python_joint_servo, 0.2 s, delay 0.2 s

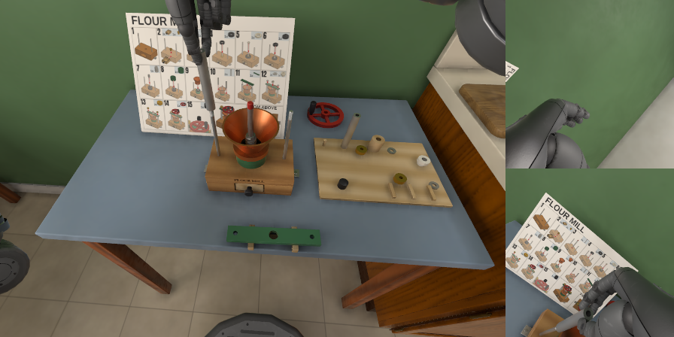R joints 127 -3 -88 74 -98 91 -103, 507 118 1108, 0 0 -100, 100 -1 0, 9, tips 15 34 124, 24 57 126, 7 59 125, -10 43 56, -22 42 51. L joints -36 50 26 133 -103 -57 -41, 309 442 1122, 0 0 100, -97 -26 0, 96, tips 15 11 123, 21 -104 125, 4 -105 125, -12 -105 122, -28 -103 103. Torso joints 213. Base. Head 4 45. Camera 132 8 1291, 62 4 -79, 6 -100 -1
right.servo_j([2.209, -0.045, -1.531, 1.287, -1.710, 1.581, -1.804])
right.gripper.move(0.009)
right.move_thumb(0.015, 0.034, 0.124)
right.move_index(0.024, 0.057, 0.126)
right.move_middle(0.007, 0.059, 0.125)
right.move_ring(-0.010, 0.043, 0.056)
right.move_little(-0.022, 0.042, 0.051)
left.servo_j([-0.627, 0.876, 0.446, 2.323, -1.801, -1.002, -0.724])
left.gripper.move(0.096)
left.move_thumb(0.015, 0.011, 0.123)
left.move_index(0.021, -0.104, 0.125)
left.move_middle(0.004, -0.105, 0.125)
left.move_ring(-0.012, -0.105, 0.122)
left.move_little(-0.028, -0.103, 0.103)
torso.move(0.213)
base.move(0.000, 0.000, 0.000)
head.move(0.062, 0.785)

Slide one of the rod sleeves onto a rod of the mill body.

right.servo_j([2.190, -0.023, -1.536, 1.325, -1.722, 1.562, -1.777])
right.gripper.move(0.000)
right.move_thumb(0.016, 0.051, 0.118)
right.move_index(0.022, 0.048, 0.122)
right.move_middle(0.006, 0.051, 0.121)
right.move_ring(-0.010, 0.043, 0.055)
right.move_little(-0.021, 0.041, 0.051)
left.move_thumb(0.015, 0.011, 0.124)
left.move_index(0.021, -0.104, 0.124)
left.move_little(-0.028, -0.103, 0.104)
